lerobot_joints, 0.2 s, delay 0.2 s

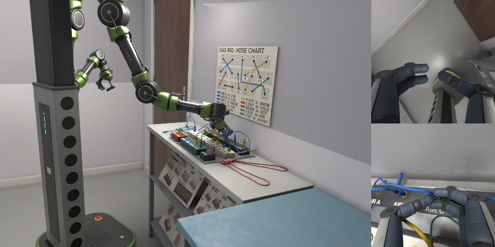R joints 52 18 64 61 -90 30, 548 -545 908, 69 -5 -72, -19 -98 -11, 0, tips 0 -7 128, 12 8 130, -12 -2 128. L joints 26 -14 140 27 -109 100, 357 342 1058, 11 33 -94, 48 -84 -24, 16, tips 0 17 130, 12 -16 131, -12 -16 130. Torso joints 744. Base. Camera -692 -1406 1334, 71 66 -24, 69 -72 3
{"right_j1.pos": 51.9, "right_j2.pos": 18.5, "right_j3.pos": 64.1, "right_j4.pos": 60.9, "right_j5.pos": -90.3, "right_j6.pos": 30.5, "right_grip.pos": 0, "right_thumb_x.pos": 0.0, "right_thumb_y.pos": -7.1, "right_thumb_z.pos": 127.5, "right_index_x.pos": 11.5, "right_index_y.pos": 8.4, "right_index_z.pos": 129.9, "right_middle_x.pos": -11.5, "right_middle_y.pos": -1.7, "right_middle_z.pos": 127.5, "left_j1.pos": 25.7, "left_j2.pos": -14.2, "left_j3.pos": 140.4, "left_j4.pos": 27.1, "left_j5.pos": -109.3, "left_j6.pos": 100.2, "left_grip.pos": 13, "left_thumb_x.pos": 0.0, "left_thumb_y.pos": 17.1, "left_thumb_z.pos": 129.8, "left_index_x.pos": 11.5, "left_index_y.pos": -16.0, "left_index_z.pos": 130.7, "left_middle_x.pos": -11.5, "left_middle_y.pos": -16.1, "left_middle_z.pos": 130.5, "t1.pos": 743.8, "forward.pos": 0.0, "left.pos": 0.0, "turn_left.pos": 0.0}

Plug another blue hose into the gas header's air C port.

{"right_j1.pos": 52.0, "right_j2.pos": 18.8, "right_j3.pos": 62.5, "right_j4.pos": 60.6, "right_j5.pos": -89.7, "right_j6.pos": 29.6, "right_grip.pos": 0, "right_thumb_x.pos": 0.0, "right_thumb_y.pos": 9.8, "right_thumb_z.pos": 114.7, "right_index_x.pos": 11.5, "right_index_y.pos": -6.6, "right_index_z.pos": 120.9, "right_middle_x.pos": -11.5, "right_middle_y.pos": -9.9, "right_middle_z.pos": 121.4, "left_j1.pos": 25.4, "left_j2.pos": -14.1, "left_j3.pos": 140.5, "left_j4.pos": 27.0, "left_j5.pos": -109.4, "left_j6.pos": 100.5, "left_grip.pos": 13, "left_thumb_x.pos": 0.0, "left_thumb_y.pos": 17.6, "left_thumb_z.pos": 130.0, "left_index_x.pos": 11.5, "left_index_y.pos": -15.5, "left_index_z.pos": 131.1, "left_middle_x.pos": -11.5, "left_middle_y.pos": -15.3, "left_middle_z.pos": 130.9, "t1.pos": 743.3, "forward.pos": 0.1, "left.pos": 0.1, "turn_left.pos": 0.0}
